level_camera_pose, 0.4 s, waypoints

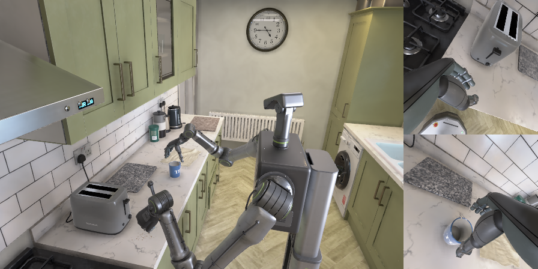R -175 781 1523, 1 100 1, -88 0 47, 110, tips 18 -9 148, 25 119 149, 5 120 149, -15 121 145, -33 120 124. L -209 772 933, 17 61 77, 82 -53 24, 25, tips 18 -35 148, 25 -77 149, 5 -77 149, -15 -77 144, -33 -80 130. Camera 1828, 1 37 93, 100 -2 0
R456695631501600501412500547110t500500500i500500500m500500500r500500500l500500500 L448693483517561577582447524025t500500500i500500500m500500500r500500500l500500500

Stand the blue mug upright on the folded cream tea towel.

R456706631
